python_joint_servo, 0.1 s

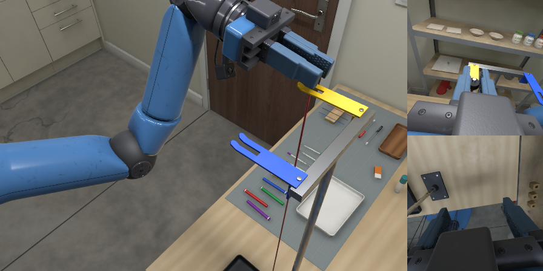R joints 24 17 96 0 -113 -24, 492 -395 261, 0 0 -100, 0 -100 0, 94. L joints -17 59 97 71 -93 -23, 550 -146 808, 0 -98 -17, -100 0 0, 19. Torso joints 785. Camera 187 -306 1097, 47 49 -73, 68 -73 -6
right.servo_j([0.410, 0.299, 1.677, 0.000, -1.976, -0.410])
right.gripper.move(0.094)
left.servo_j([-0.292, 1.024, 1.701, 1.238, -1.616, -0.401])
left.gripper.move(0.019)
torso.move(0.785)

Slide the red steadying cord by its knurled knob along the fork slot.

left.servo_j([-0.272, 1.019, 1.714, 1.256, -1.627, -0.396])
left.gripper.move(0.000)
